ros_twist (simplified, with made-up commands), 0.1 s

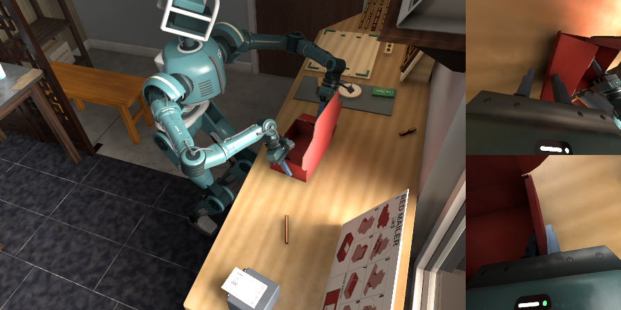R 534 -126 28, 50 -5 -86, 0 -100 6, 13. L 524 176 72, 0 -55 -84, 1 -84 55, 36. Base. Camera 955 -978 1145, -43 53 -73, 84 54 -10

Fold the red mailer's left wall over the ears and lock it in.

right_twist: {linear: {x: 0.000, y: 0.000, z: 0.000}, angular: {x: 0.00, y: 0.00, z: 0.00}}
right_gripper: {position: 0.012}
left_twist: {linear: {x: -0.001, y: -0.110, z: 0.035}, angular: {x: 0.18, y: 0.00, z: 0.03}}
left_gripper: {position: 0.039}
cmd_vel: {linear: {x: 0.000, y: 0.000}, angular: {z: 0.00}}
